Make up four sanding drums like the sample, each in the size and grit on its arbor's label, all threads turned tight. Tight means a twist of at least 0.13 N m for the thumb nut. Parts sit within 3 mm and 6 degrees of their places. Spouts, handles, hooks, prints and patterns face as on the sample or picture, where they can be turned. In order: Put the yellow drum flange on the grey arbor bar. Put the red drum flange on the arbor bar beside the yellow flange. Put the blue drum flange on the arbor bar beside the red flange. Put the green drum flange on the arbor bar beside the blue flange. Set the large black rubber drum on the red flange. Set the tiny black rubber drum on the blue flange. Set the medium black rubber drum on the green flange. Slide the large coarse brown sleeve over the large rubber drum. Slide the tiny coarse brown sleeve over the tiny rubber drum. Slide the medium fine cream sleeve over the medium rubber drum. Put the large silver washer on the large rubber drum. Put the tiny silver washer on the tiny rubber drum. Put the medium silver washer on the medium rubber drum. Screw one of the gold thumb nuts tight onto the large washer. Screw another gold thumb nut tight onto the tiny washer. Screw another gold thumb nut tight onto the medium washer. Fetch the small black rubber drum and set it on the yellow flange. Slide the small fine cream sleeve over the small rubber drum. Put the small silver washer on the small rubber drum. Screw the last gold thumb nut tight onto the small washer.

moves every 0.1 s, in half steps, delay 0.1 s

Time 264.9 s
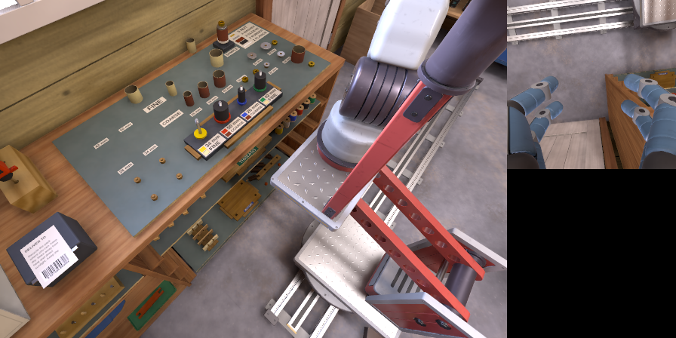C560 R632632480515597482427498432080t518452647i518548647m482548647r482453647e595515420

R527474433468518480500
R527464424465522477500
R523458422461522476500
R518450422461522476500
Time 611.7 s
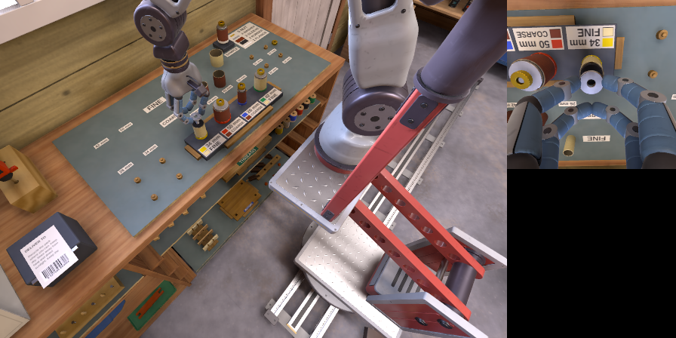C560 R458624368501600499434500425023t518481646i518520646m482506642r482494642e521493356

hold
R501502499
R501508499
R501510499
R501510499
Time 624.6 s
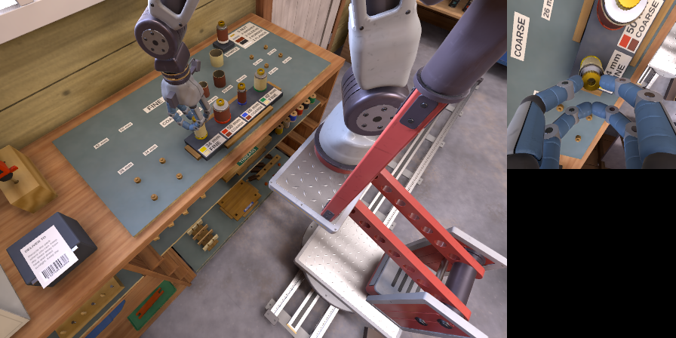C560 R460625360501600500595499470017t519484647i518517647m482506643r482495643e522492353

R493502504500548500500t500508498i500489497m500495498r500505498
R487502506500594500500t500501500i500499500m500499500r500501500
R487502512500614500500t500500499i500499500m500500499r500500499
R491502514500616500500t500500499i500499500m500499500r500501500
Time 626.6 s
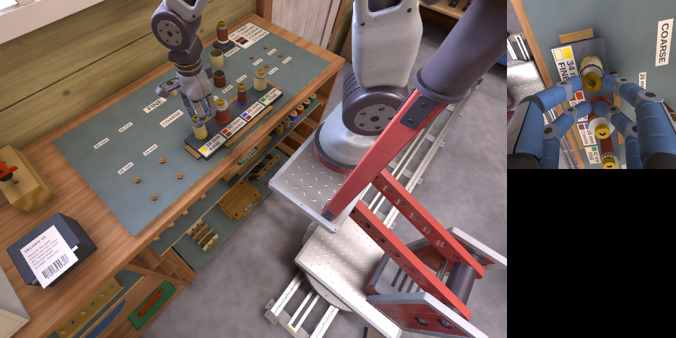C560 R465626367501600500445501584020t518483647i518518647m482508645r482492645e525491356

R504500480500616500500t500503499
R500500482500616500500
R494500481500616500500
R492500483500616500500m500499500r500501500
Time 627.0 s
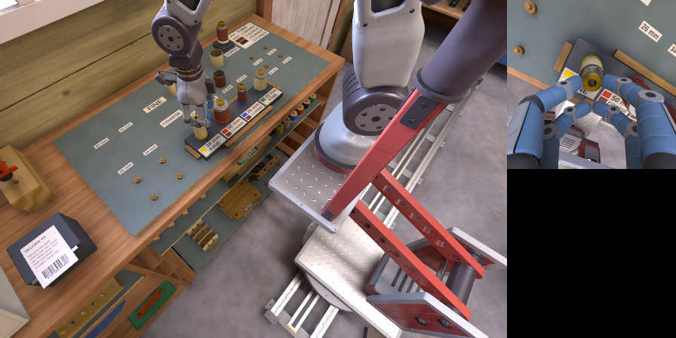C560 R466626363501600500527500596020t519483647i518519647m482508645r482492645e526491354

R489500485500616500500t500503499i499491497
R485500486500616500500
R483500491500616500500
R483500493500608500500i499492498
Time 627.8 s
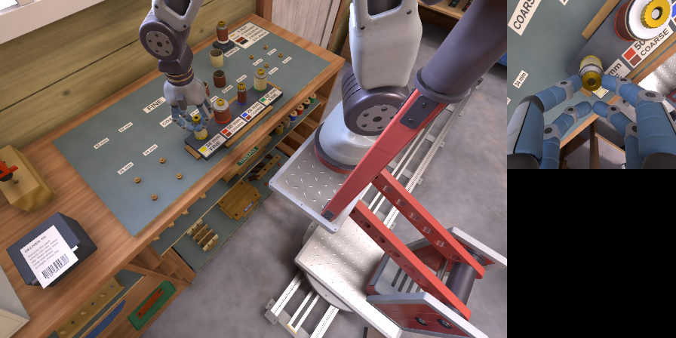C560 R462626360501600500600499504020t519483647i518518647m482508645r482492645e523492353

Rt500502499i500495498
Rt500501500i500498500
Rt500499500i500501500
Rm500501500
Rt500499500i500501500r500499500
Rt500499500i500501500m500502500r500498500
Rt500497500i500503500m500504500r500496500
Rt500495500i500505500m500509501r500491501
Rt500497500i500503499m500510501r500490501
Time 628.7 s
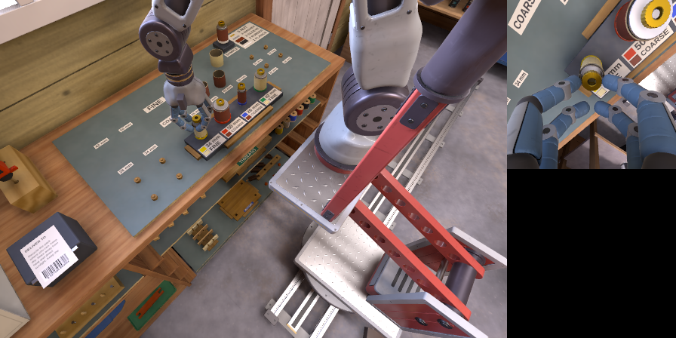C560 R462626360501600500600499504026t519480647i518522647m482511645r482489645e523492353

Ri500500499m500509501r500491501
Rm500505501r500494501
Rm500503501
hold
hold
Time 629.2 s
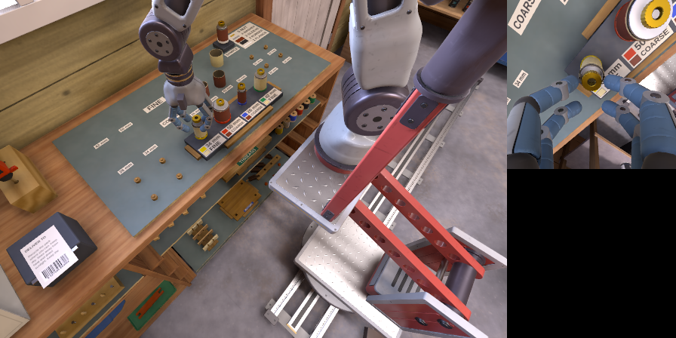C560 R462626360501600500600499504030t519477647i518523647m482521646r482478646e523492353

R507500502500452500500
R514500504500406500500
R517500507500386500500
R515500511500384500500
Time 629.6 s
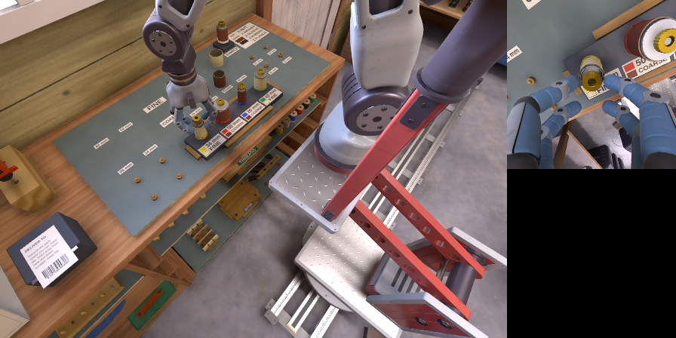C560 R464626360501600500589499546030t519477647i518523647m482522647r482478646e524492353

R513500515500382500500
R509500516499382499500
R505500517499384499500
R502500517499384501500
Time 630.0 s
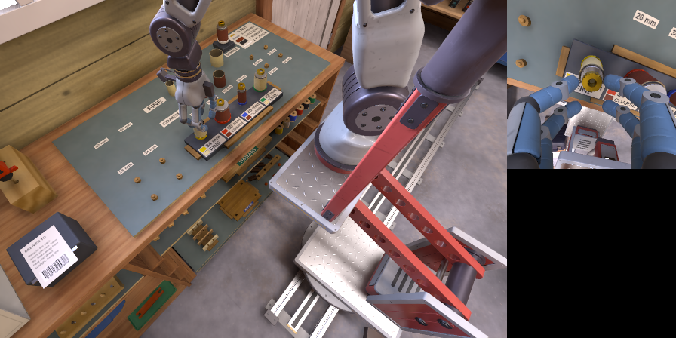C560 R466626363502600500523500597030t519477647i518523647m482522647r482478646e525491354

R499500517499384501500
R495500518500384500500
R491500517500384500500
R488500514500382500500
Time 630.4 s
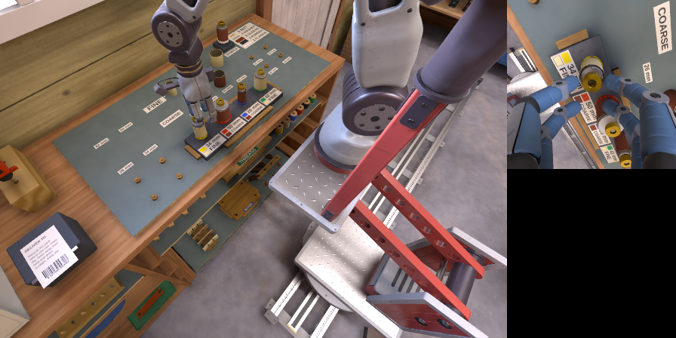C560 R465626367501600500443501582030t519477647i518523647m482522647r482478646e525491355

R485500511500382500500
R483500508500384500500
R481500503500384500500
R483502499500384500500
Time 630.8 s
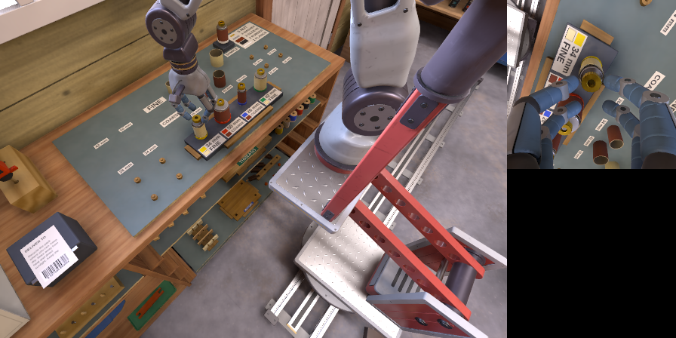C560 R462626369501600500401501511030t519477647i518523647m482522647r482478646e523492356

R483500496500384500500
R485500492500384500500
R486500488500382500500
R488500487499382499500
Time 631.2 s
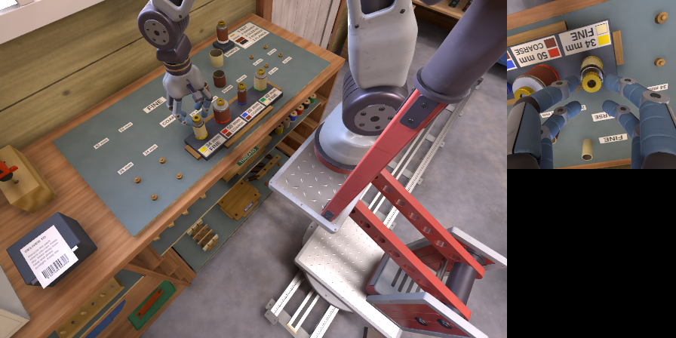C560 R459626368501600500427501432030t519477647i518523647m482522647r482478646e521493356

R491500484499384499500
R495500483500384500500
R500500482499384501500
R502500482499384501500
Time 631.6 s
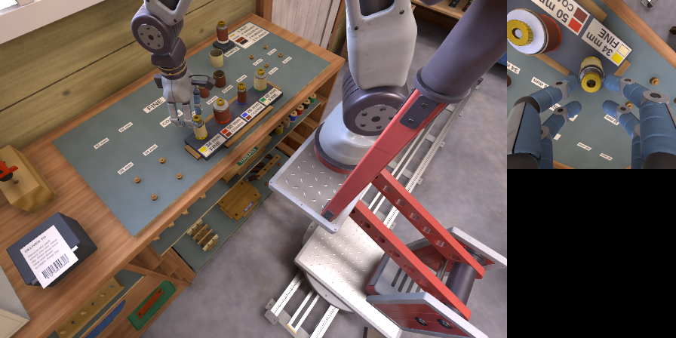C560 R457626365501600500503500400030t519477647i518523647m482522647r482478646e520494355

R507500483500384500500
R511500485500384500500
R513500488500384500500
R513500491500390500500
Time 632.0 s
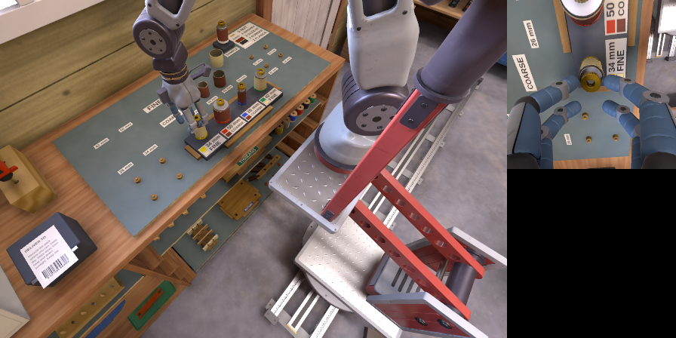C560 R459626361501600500577499436030t519477647i518523647m482522647r482478646e521493353

R509500495500430500500
hold
R501500501500496500500
hold
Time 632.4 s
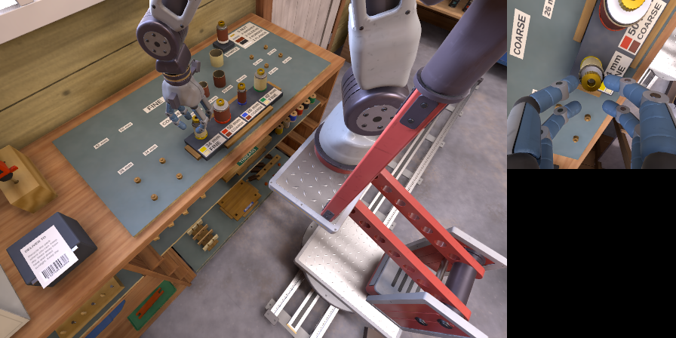C560 R460626360501600500596499473030t519477647i518523647m482522647r482478646e522493353

R500500500
R500500500499502499500t500502500i500498500m500498500r500501500
R500500500499506499500t500506500i500495500m500495500r500504500
R497500500500512500500m500495500
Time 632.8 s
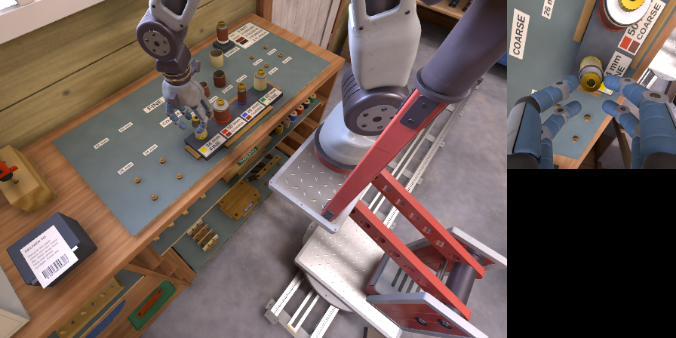C560 R460626360502600500596498473028t519478647i518522647m482521647r482479646e522493353

R497500500501514501500t500505500i500495500m500495500r500504500
R496500501500520500500t500502500i500499500m500499500r500501500
R493500504500554500500t500506497i500492497m500493497r500507497
R490500509500592500500t500511495i500485494m500486494r500514495
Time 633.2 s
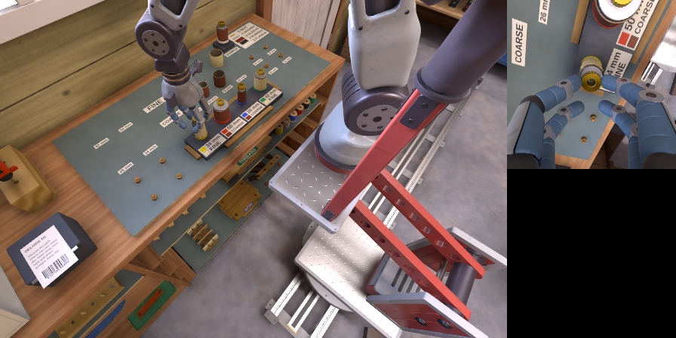C560 R460626360501600500591499459021t519482647i518519647m482516647r482482646e521493353

R489500512500610500500t500514494i500481492m500482492r500517493
R491500514500614500500
R493500517500616500500t500515495i500481493r500508497
R498500518501616499500m500493497
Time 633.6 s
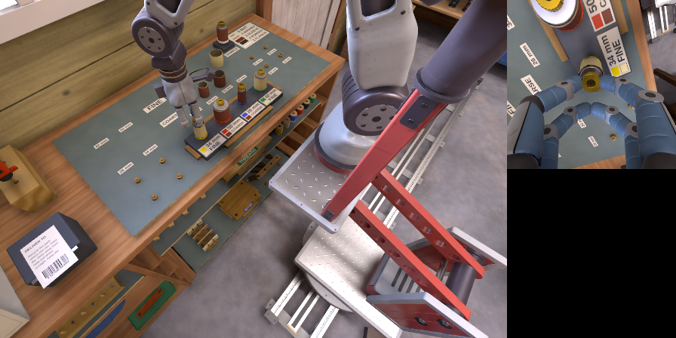C560 R457626363501600500534499406017t518484646i518517646m482505642r482493642e520494354

R500500518501614499500t500514495i500482493
R505500517500614500500t500512495i500483493m500495498r500505498
R509500516500614500500t500510496i500486495m500498499r500502499
R512500513500614500500t500508497i500488496m500500501r500501500
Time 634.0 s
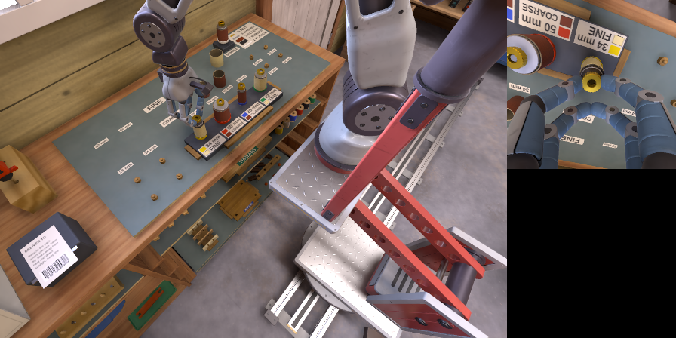C560 R458626367501600499453500412017t518484647i518517646m482505642r482493643e520494356

R515500511501616499500t501507498i500490497m500501501r500499501
R515500508501616499500t501506498i500491497m500501501r500498501
R517500504500614500500i500491497m500502501r500498501
R520500501501614501500t500505498i500493498m500503501r500497501
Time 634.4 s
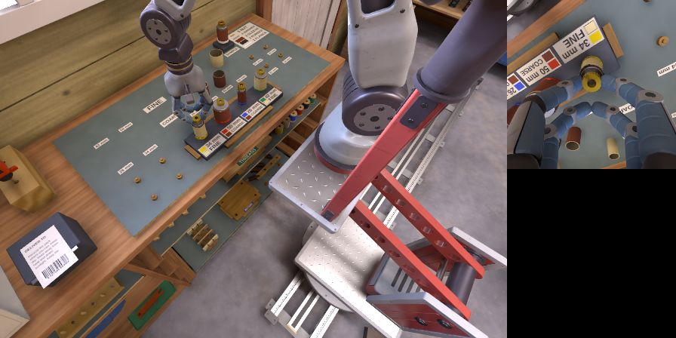C560 R461626369501600500403501476018t518484647i518518646m482507643r482491644e521493357

R519500497501614499500t500504498i500494498m500504501r500496501
R516500494501614499500i500494498
R515500489500614500500
R513500488500616500500t500507498i499490497m500497499r500503499
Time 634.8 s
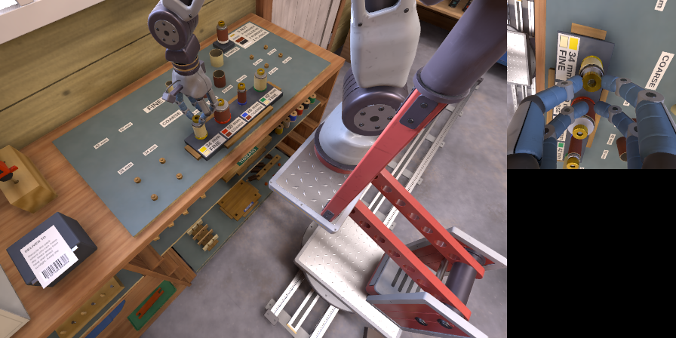C560 R464626368501600500417501556019t518484647i518518647m482511644r482488645e524492356

R511500485500616500500t500510497i499485495m500492497r500508497
R507500483500614500500t500511496i499483494m500491496r500509496
R502500482500614500500t500510496i499485495m500494498r500506498
R500500482500614500500t500508497i499488496m500499500r500501500
